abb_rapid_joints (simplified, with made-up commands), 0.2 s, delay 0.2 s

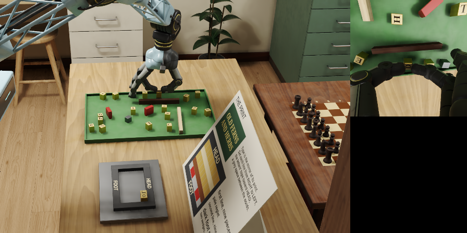R joints -7 56 46 94 -44 54 -113, 617 435 38, -7 0 -100, -100 -2 7, 10, tips 0 -19 158, 30 95 176, 0 15 160, -30 97 176. Torso joints 514. Camera 698 -1245 1030, -1 84 -55, 100 3 3
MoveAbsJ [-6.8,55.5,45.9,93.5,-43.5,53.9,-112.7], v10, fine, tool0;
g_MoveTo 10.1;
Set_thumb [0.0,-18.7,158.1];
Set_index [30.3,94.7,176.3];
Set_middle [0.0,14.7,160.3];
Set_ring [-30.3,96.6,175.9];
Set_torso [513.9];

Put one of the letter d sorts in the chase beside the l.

MoveAbsJ [-6.2,54.0,46.6,93.9,-42.4,54.8,-112.4], v100, fine, tool0;
g_MoveTo 0.0;
Set_thumb [0.0,-13.8,155.7];
Set_index [30.3,94.6,176.3];
Set_middle [0.0,6.9,156.9];
Set_ring [-30.3,96.0,176.1];
